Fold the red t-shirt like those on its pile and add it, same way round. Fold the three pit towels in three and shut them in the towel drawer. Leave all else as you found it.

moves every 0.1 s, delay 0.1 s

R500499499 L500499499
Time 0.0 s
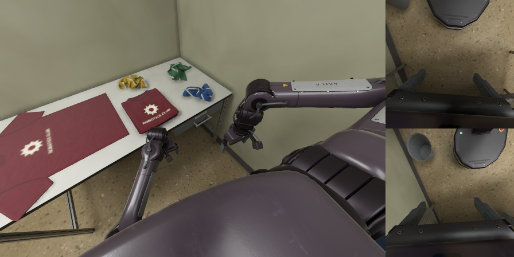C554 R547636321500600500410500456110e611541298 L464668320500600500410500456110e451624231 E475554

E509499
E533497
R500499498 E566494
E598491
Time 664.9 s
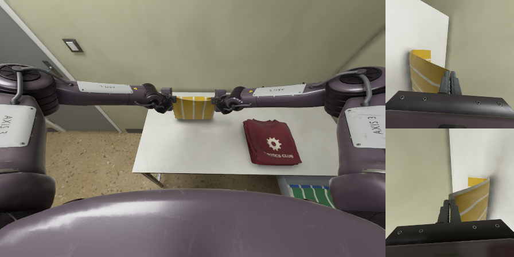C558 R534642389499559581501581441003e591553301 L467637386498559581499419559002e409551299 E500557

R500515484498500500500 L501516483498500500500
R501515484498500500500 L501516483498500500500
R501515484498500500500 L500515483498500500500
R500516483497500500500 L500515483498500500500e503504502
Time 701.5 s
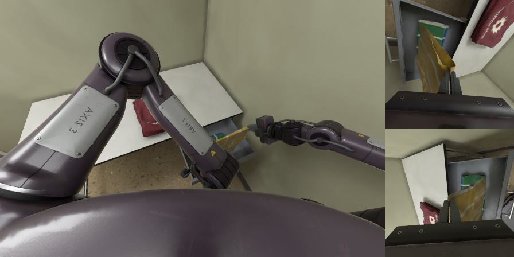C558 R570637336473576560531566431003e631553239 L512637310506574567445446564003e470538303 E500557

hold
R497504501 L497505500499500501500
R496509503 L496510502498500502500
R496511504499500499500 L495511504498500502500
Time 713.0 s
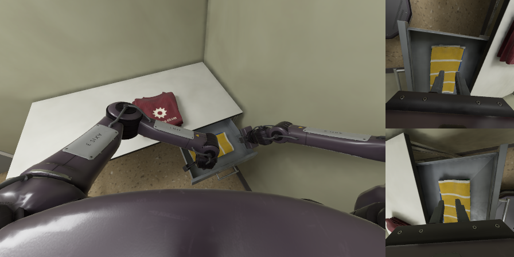C558 R568674340482589541536545418025e622563269 L510674314495590544458458581025e448580303 E500557

R501499497 L499500498
L499500498
L499500498
hold
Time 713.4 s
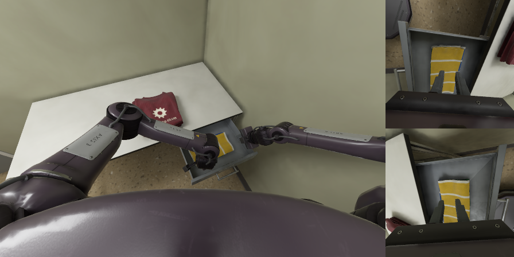C558 R568674339482589541536545418025e622563269 L510674313495590544458458581025e448580303 E500557

hold
R498501486503499501495 L488493500501501503500
R497503473507499502491 L478486500502502506500e498487505
R497503468508500503500 L475483500503502506500e503474509
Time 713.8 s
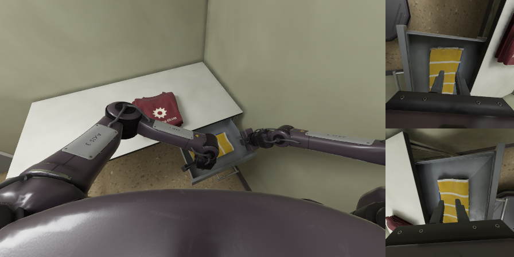C558 R568675334480587545536549421025e624563263 L505672313492589545461456581025e448577303 E500557

R497502468507500503487 L474483500503502506503e507468509
R497503470507500503500 L474484501503502507500e508468508
R496504471508500503500 L474484503503502506500e508467506
R494506472507500503500 L474484505503503504500e504466504
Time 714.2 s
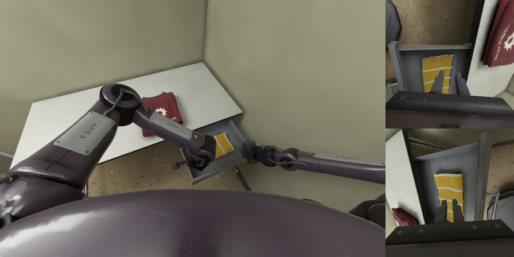C558 R567677321476580554533559427012e627564256 L494665315486586550468448580028e450563308 E500557

R491507474507500503497e500511492 L473485506504505503500e495469505
R490508477507500503500e499513494 L472485507504507501500
R489508477507500503500e497515498 L473485508504507500500
R489508478507500503500e496516500 L473485509504507500500
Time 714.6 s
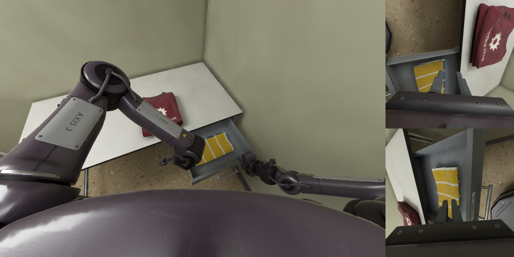C558 R564680312473574561531567432008e627568253 L484659318488583555476444579028e447554309 E500557

R489509478506500503500e495518499 L474485509503507500500
R489509478506500503500 L474485509503507500500e457485495
R489510477507500502492 L474485509504508500500e445492490
R489510478507500502500 L473486509504508500500e440493484
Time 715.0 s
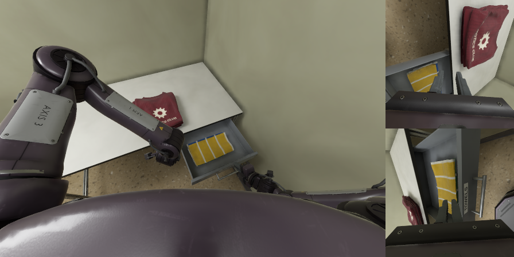C558 R559684302469567568528574439008e625576253 L473652322494580560485440578028e431545308 E500557

R490509480506500503500e491523494 L473485508504507500500e442490478
R494513487505500502500e491522493 L472484504505505501500e448490474
R498517495504500502500 L473485500505503502500e456492473
R499517500504500502500 L474487499504503502500e461489472
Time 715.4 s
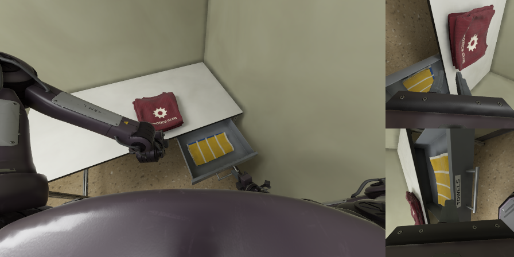C558 R557690296467560573525580446000e622586251 L461646325499575566492434575028e407542298 E500557

R500517500504500501500 L476488500503503502500e459493465
R500516499503500501500 L478488499503503502500e449511451
R499514499503500501500 L478488498504503502500e445526438
R498514500503500501500 L476489498504502502500e455528434
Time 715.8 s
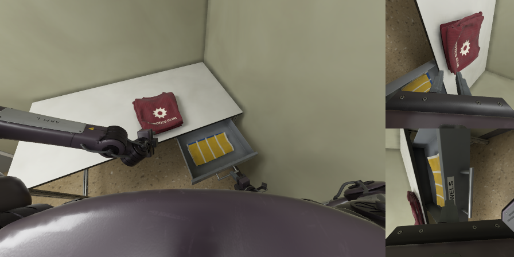C558 R557698296466555576523583450000e616594251 L451641325499572569497431572028e387541281 E500557

R498514504503500501500 L474487499505501501500e468523434
R497515508502500501500 L473487500505501500500
R496515511502500501500 L472487501505501500500
R495513511502500501500 L473488500505501501500
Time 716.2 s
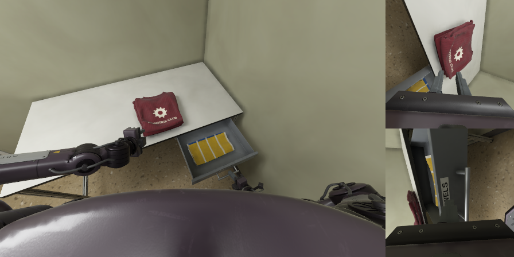C558 R556704300464551578521586454000e610602252 L438634325499567574499426567028e370553244 E500557

R497508506 L482492499504500501500e498504469
R499502501 Le500499493
hold
hold
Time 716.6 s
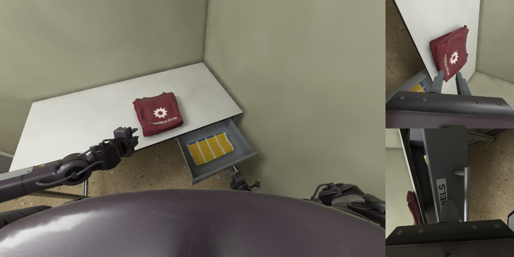C557 R555707302464550579521587455000e607605252 L433633325499564577499423564028e370555236 E500557

hold
hold
hold
L501500499
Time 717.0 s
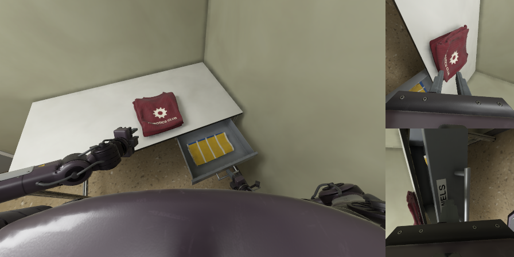C558 R555707301464550579521587454000e607604252 L433633325499564576499423564028e370555236 E500557

hold
hold
L500499499
hold
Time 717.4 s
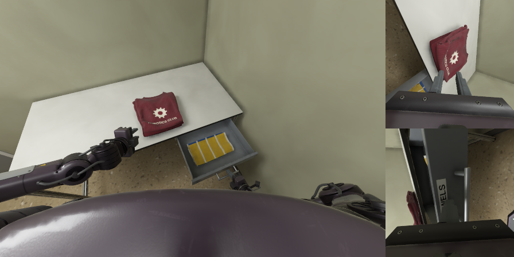C558 R555707301464550579521586454000e607604252 L433633325499564576499424564028e370555236 E500557

R500499500
R499499502500501500500
R499500504
R498500504
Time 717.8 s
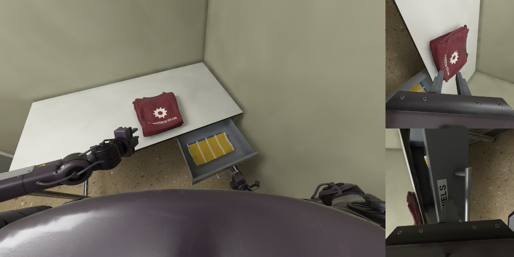C558 R554707302465550579521586454000e607604252 L433633325499564576499423564028e370555236 E500557

R498500504
R498499503
R498499504
R497499506
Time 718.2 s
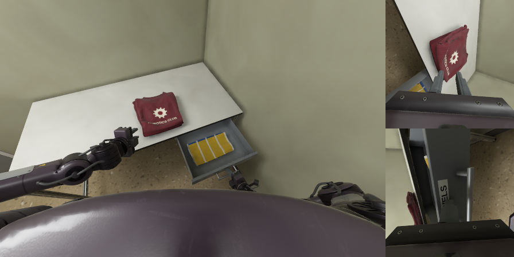C558 R554707304465551579521586454000e607604253 L433633325499564577499423564028e369555237 E500557

R497499508
R496499508
R496499509
R495499510
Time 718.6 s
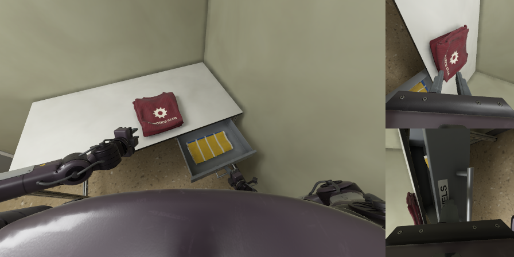C558 R552707307465551579521586454000e606605254 L433633325499564576499424564028e370555236 E500557

R495499511
R494499513
R493499515
R493499515
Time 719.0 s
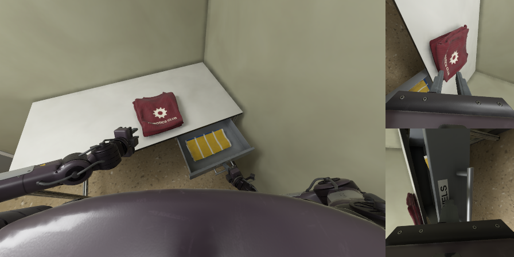C558 R550707313465551579521586454000e605605256 L433633325499564577499423564028e369555236 E500557

R493499514
R493499514e494502509
R493499515e493502510
R492499515
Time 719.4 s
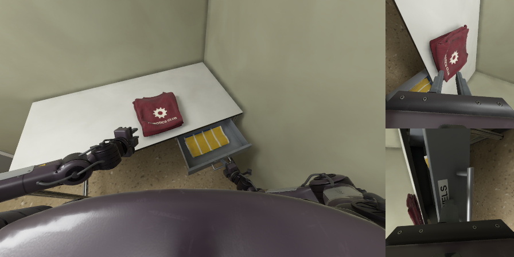C558 R547707319465550579521586454000e604605259 L433633325499564577499423564028e369555236 E500557

R493499514
R493499514
R493499514
R493499514
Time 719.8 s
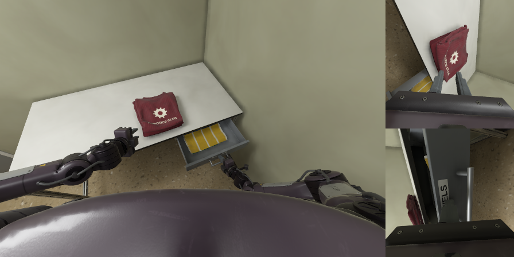C558 R544707326465550579521586454000e601606262 L433633325499564576499424564028e370555236 E500557

R492499514
R492500515
R492500514
R493500514
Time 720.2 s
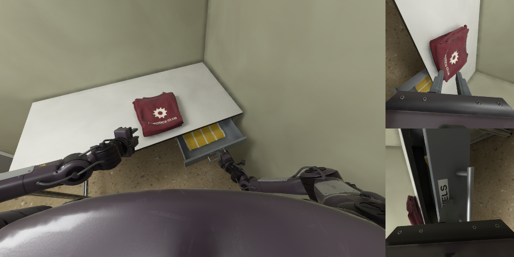C558 R541707333465550579521586454000e598607265 L433633325499564576499424564028e370555236 E500557

R493499514
R493499514
R493499514
R493499514
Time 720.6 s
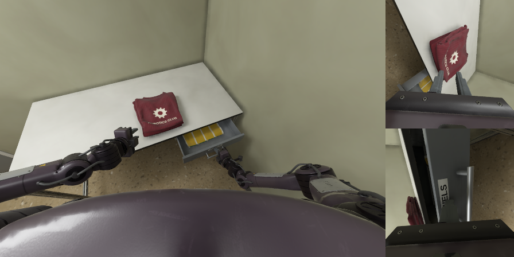C558 R538707339465550579521586454000e596607266 L433633325499564576499424564028e370555236 E500557

R493499514
R493499514
R493499514e490502509
R493499515e489502510
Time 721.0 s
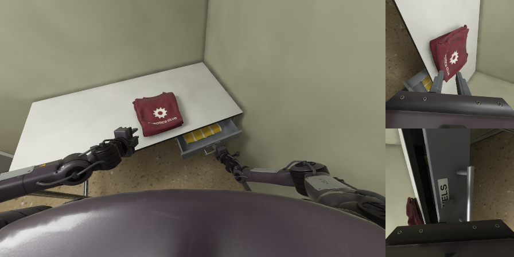C558 R535707346465550579521586454000e592608270 L433633325499564576499424564028e370555236 E500557

R492499515e489502508
R493499514e489503506
R493499514e489503506
R493499514e488503507
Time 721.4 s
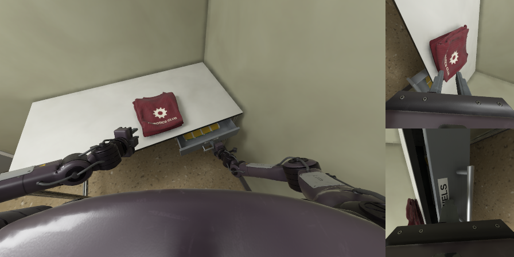C558 R532707353465550579521586454000e588609273 L433633325499564576499424564028e370555236 E500557

R493499514e488502507
R493499514e488503506
R493499514e487503506
R493499514e486503506
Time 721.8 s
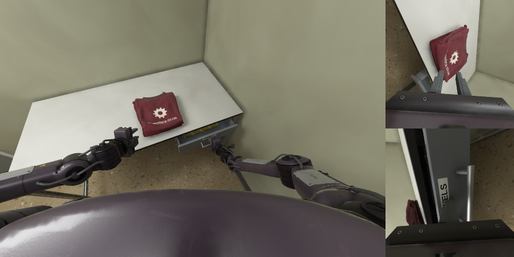C558 R529707359465550579521586454000e583609275 L433633325499564576499424564028e370555236 E500557

R494499513e487502506
R495499511
R496499509
R496499508
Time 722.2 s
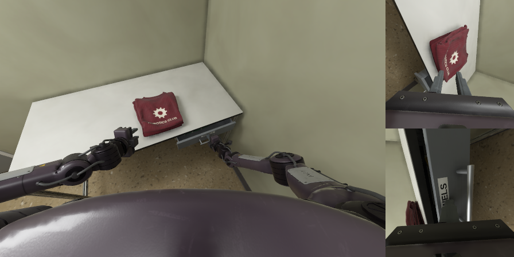C558 R527707364465550579521586454000e580609277 L433633325499564576499424564028e370555236 E500557

R497499506
R497499505
R498499503
R499499501
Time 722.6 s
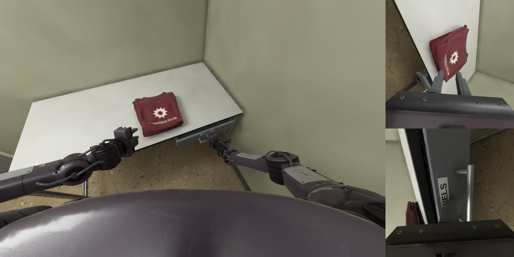C558 R526707367465550579521586454000e576610278 L433633325499564576499423564028e370555236 E500557

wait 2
R500499500
R498499502501500501500
R498499503
R498499503
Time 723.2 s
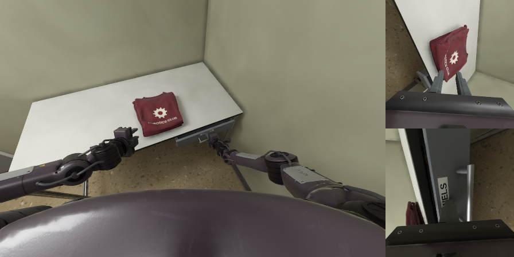C558 R525707368465550579520587455000e574610278 L433633325499564576499423564028e370555236 E500557

R498499503
R498499504
R498499504
R498499503
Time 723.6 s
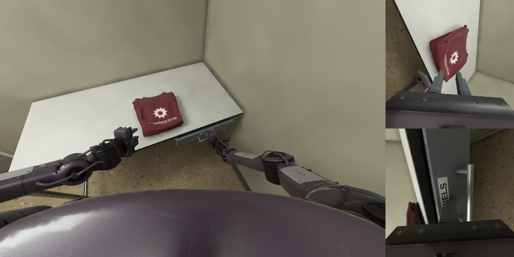C558 R524707370465549579520587455000e572611278 L433633325499564576499424564028e370555236 E500557

R498499503
R498499503
R498499503
R497499503
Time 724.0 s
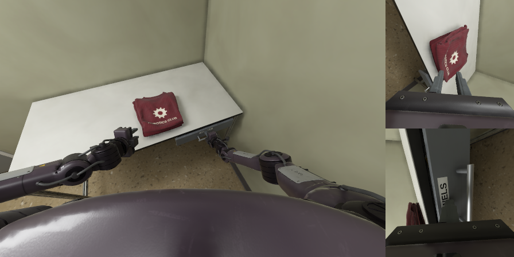C558 R524707371465549580520587455000e570611278 L433633325499564576499424564028e370555236 E500557

R497499504
R498499504
R499499503
R499499503
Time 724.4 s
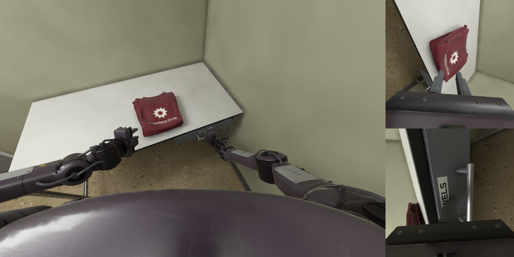C558 R523707373465549579520587455000e567611279 L433633325499564576499424564028e370555236 E500557

R498499503
R498499504
R498499503
R499499503
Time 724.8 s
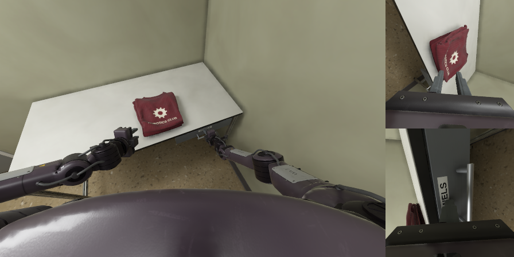C558 R522707375465549580520587455000e564611279 L433633325499564576499424564028e370555236 E500557

R498499503
R501499499
hold
hold
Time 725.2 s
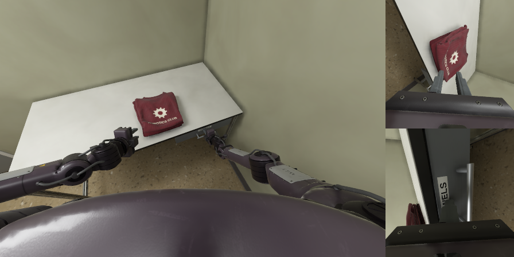C558 R521707376465549579520587455000e563612279 L433633325499564576499424564028e370555236 E500557

R501499499
hold
hold
R505493490
R509487481499499500510
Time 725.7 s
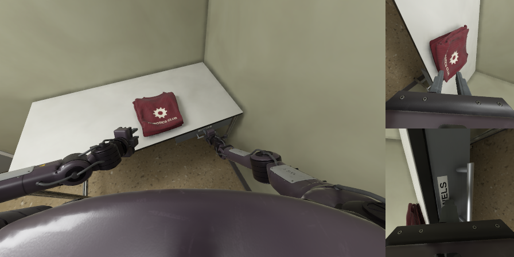C558 R522706374465549579520587455000e569611279 L434633325499564576499424564028e370555236 E500557

R514483477499499500508
R513480475499500500513
R511478475499500499500
R510477476499500499521
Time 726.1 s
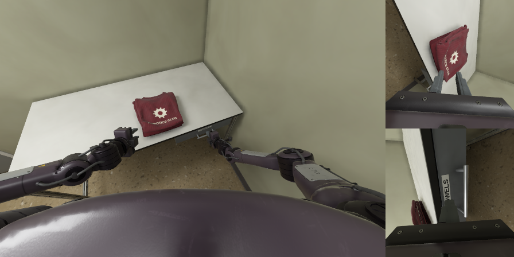C558 R526699365465551578520586453005e584606279 L433633325499564576499423564028e369555235 E500557

R510477477499499500500
R510477478499499500521
R509476481498500500500
R506472486498501500506e522480497
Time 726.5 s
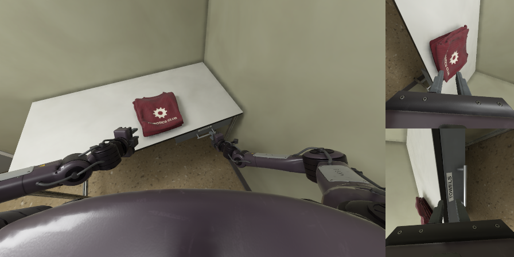C558 R531688354465554577522584451027e602596275 L433633325499564576499424564028e370555236 E500557

R503468490e520479498
R502468491498500500506
R503469491
R503468492498501501505
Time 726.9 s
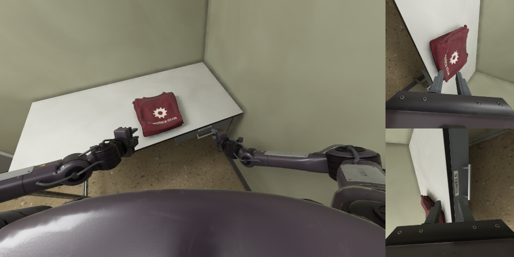C558 R532675351466556576521583449039e609589274 L433633325499564576499424564028e370555236 E500557

R502468491498501501500
R502467491
R502477493499500500500
R501490497
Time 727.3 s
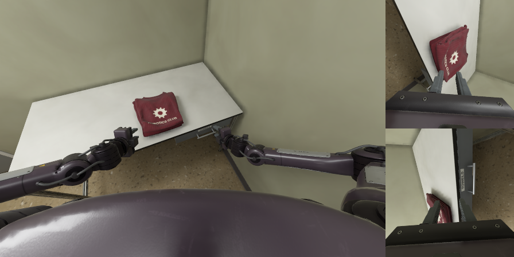C558 R533661347466557575521582446044e617580269 L433633325499564577499423564028e370555236 E500557

hold
R500500499
hold
hold
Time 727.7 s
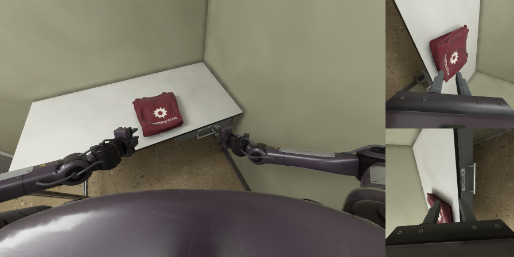C558 R533660347466557575520582446044e618580269 L433633325499564576499424564028e370555236 E500557

hold
R501500500
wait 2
R500499499
hold
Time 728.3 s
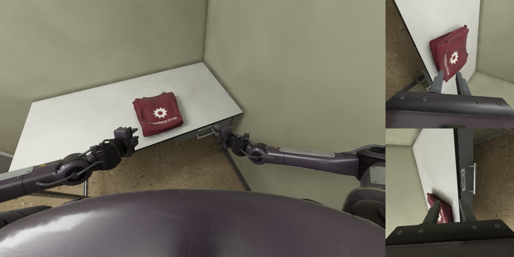C558 R533661347466557575520582446044e618580269 L433633325499564576499424564028e370555236 E500557

L500501501499499500497
L497508509497496500500
L494516518494494500500e504493539
L494518523492493500500e506496545
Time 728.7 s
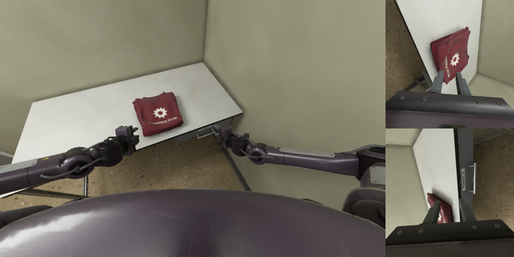C558 R533660347466557575520582446044e618580269 L432637330495568573496426568028e370553245 E500557

L493518522492492500500e510500543
L493517521493491500494e512504541
L494516520493491499491e514506538
L494517520492492499500
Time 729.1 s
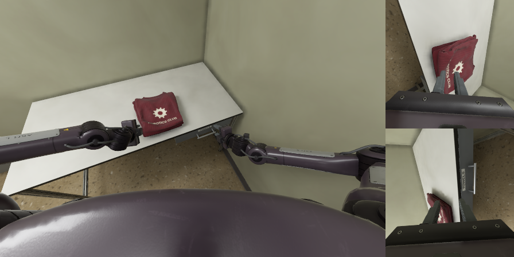C558 R533661347466558574520582446044e618580268 L429645339487576564486434574016e375554262 E500557

L493517521492492500497
L493517521492492500500
L494518521492492500497
L495518520492493499500
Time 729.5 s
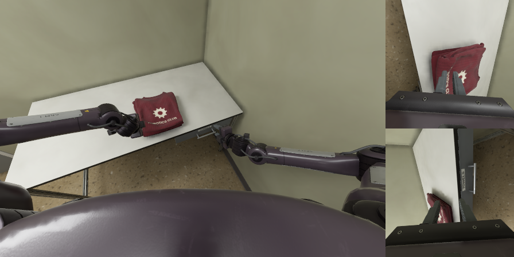C558 R533660347466558575520582446044e618580268 L426652348481582554478443579009e381556273 E500557

L495519519492494497500
L495520517492495495500
L495521516491496494491
L495522516490496494500
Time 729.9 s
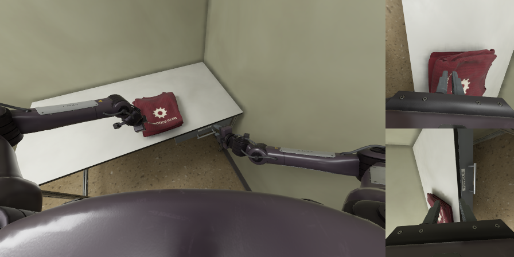C558 R533660347466557575520582446044e618580268 L424661357482589541468455583002e388560282 E500557

L497520515492496495500
L499511509496498497500
hold
hold
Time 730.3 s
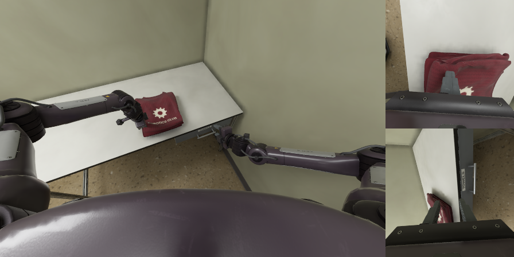C558 R533660347466558574520582446044e618580268 L422668362486594531462466586000e394563287 E500557

hold
L500499499500500500500
hold
L500502499e504498504
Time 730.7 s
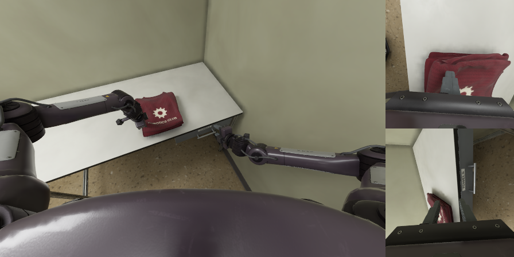C558 R533660347466557575520582446044e618580268 L422668362486594531462466586000e394564288 E500557

L500505499
L500507499
L500508497
L500508498
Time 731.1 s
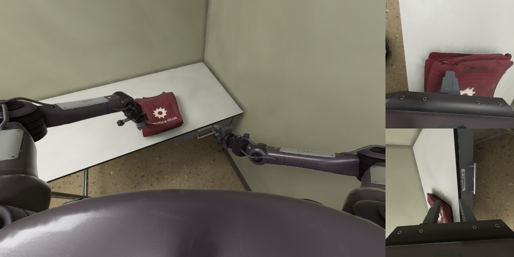C558 R533660347466557575520582446044e618580268 L422671362486594531462466586000e395564289 E500557

L500508499
L500508499
L500508499
L501508498500500499500
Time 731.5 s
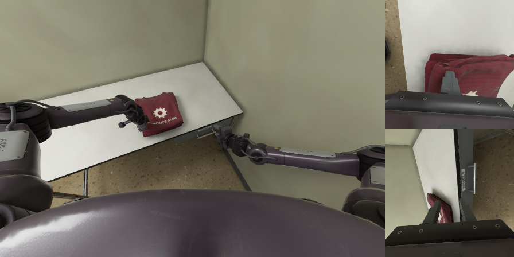C558 R533660347466557575520582446044e618580268 L422675362486594531462466586000e396566289 E500557

L501507498
L500507498
L500508497
L501506498
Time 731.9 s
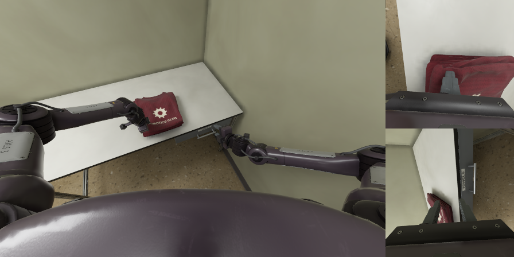C558 R533660347466557575520582446044e618580268 L423679361487594531461466586000e397568290 E500557

hold
L500500498
hold
hold
L501500498
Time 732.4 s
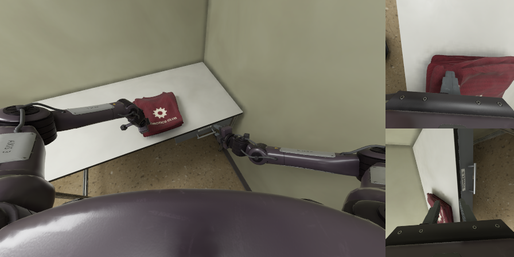C558 R533660347466557575520582446044e618580268 L423680361487594531461466586000e397569290 E500557

L501501496
L502502494500500501500
L502502494
L502502494
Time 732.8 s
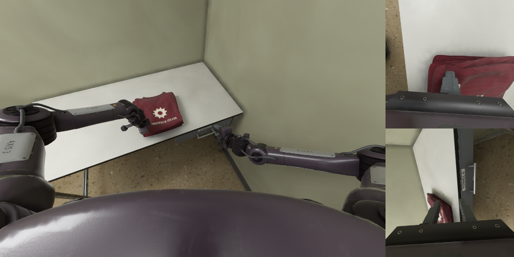C558 R533660347466557575520582446044e618580268 L423680360486594532462465586000e397569289 E500557

L501501493
L501501492499500500500
L501502493
L502501493
